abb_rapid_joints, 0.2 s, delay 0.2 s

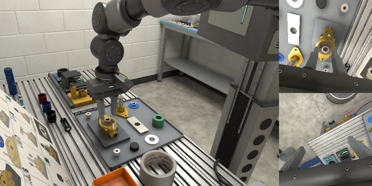R joints -38 139 36 130 -56 20 167, 412 -330 1129, 0 0 -100, 0 100 0, 110. L joints 96 6 -120 79 -62 11 91, 571 95 941, 0 0 -100, 96 29 0, 32. Torso joints 817. Base. Camera 656 652 1325, -28 -83 -48, -96 29 6
T_ROB_R: MoveAbsJ [-37.8,138.9,36.5,130.1,-56.2,19.6,166.9], vmax, fine, tool0;
T_ROB_R: g_MoveTo 110.0;
T_ROB_L: MoveAbsJ [96.0,6.2,-120.2,78.9,-61.7,11.2,90.9], vmax, fine, tool0;
T_ROB_L: g_MoveTo 31.6;
Set_torso [817.2];
Set_base [0.0,0.0,0.0];

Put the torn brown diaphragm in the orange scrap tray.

T_ROB_R: MoveAbsJ [-37.8,138.9,36.5,130.1,-56.2,19.7,166.9], vmax, fine, tool0;
T_ROB_L: MoveAbsJ [94.5,5.6,-120.7,77.3,-61.1,10.6,90.2], vmax, fine, tool0;
Set_base [0.2,0.0,0.0];
